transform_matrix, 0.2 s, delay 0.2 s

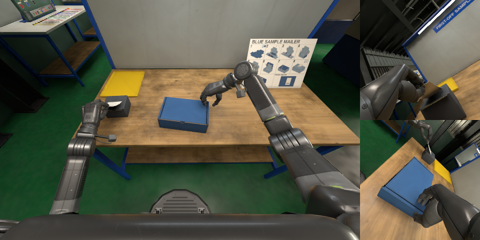R 540 -155 957, 7 -1 -100, 16 99 0, 28, tips 15 26 124, 21 68 125, 4 69 126, -12 69 122, -27 71 109. L 494 358 985, 85 6 -53, -53 -3 -85, 0, tips 16 -40 123, 21 -51 125, 4 -51 125, -12 -47 121, -28 -49 110. Base. Head 0 52. Camera 72 1 1426, 61 0 -79, 0 -100 0
right matrix: -0.984 0.164 0.074 0.540 0.163 0.986 -0.014 -0.155 -0.075 -0.002 -0.997 0.957; gripper: 0.028; thumb: 0.015 0.026 0.124; index: 0.021 0.068 0.125; middle: 0.004 0.069 0.126; ring: -0.012 0.069 0.122; little: -0.027 0.071 0.109
left matrix: 0.065 -0.526 0.848 0.494 -0.998 -0.033 0.056 0.358 -0.002 -0.850 -0.527 0.985; gripper: 0.000; thumb: 0.016 -0.040 0.123; index: 0.021 -0.051 0.125; middle: 0.004 -0.051 0.125; ring: -0.012 -0.047 0.121; little: -0.028 -0.049 0.110
base: 0.000 0.000 0.000
head: -0.001 0.901

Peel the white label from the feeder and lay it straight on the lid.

right matrix: -0.984 0.164 0.074 0.540 0.163 0.986 -0.014 -0.155 -0.076 -0.002 -0.997 0.957; thumb: 0.015 0.025 0.124; ring: -0.013 0.069 0.122
left matrix: 0.038 -0.527 0.849 0.488 -0.999 -0.012 0.037 0.303 -0.010 -0.850 -0.527 1.034; thumb: 0.016 -0.050 0.119; index: 0.020 -0.043 0.122; middle: 0.004 -0.047 0.124; ring: -0.013 -0.047 0.121
base: 0.000 0.000 -0.001
